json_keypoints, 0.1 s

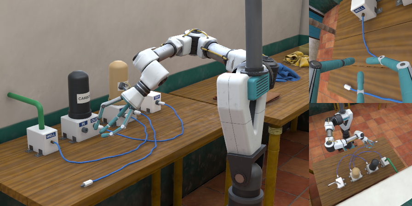R 516 159 129, 49 53 -69, -46 -52 -72, 29, tips 0 -21 200, 18 10 199, -18 11 199. Camera -509 1387 758, 51 -80 -31, -84 -54 0
{"arm": {"points": [457.3, 95.4, 211.8, 527.5, 171.7, 146.4, 505.0, 145.9, 110.8], "thumb": [0.0, -21.3, 199.7], "index": [18.2, 10.4, 199.4], "middle": [-18.1, 10.6, 199.3]}}

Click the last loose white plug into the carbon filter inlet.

{"arm": {"points": [440.1, 128.5, 198.4, 491.2, 218.6, 133.0, 474.5, 188.9, 97.6], "thumb": [0.0, -21.0, 199.8], "index": [17.9, 10.6, 199.5], "middle": [-17.9, 10.6, 199.3]}}
